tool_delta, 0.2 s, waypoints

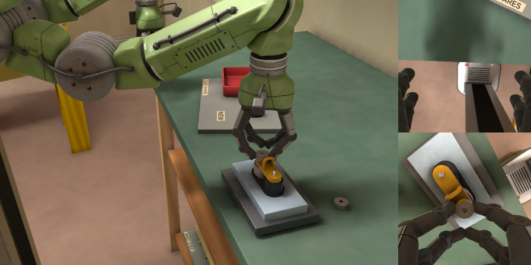R 104 407 641, 0 100 0, -96 0 27, 18, tips 18 -17 146, 18 18 146, -18 7 143, -18 -6 142. L -142 396 1088, 0 100 0, 30 0 -95, 126, tips 18 74 147, 18 -74 147, -18 -74 147, -18 74 147. Base. Camera 491, -2 50 87, 100 3 0

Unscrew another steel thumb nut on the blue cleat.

R500501500500500491485t500506498i500488496m500502501r500498501 L500500500500500500500 B500500500
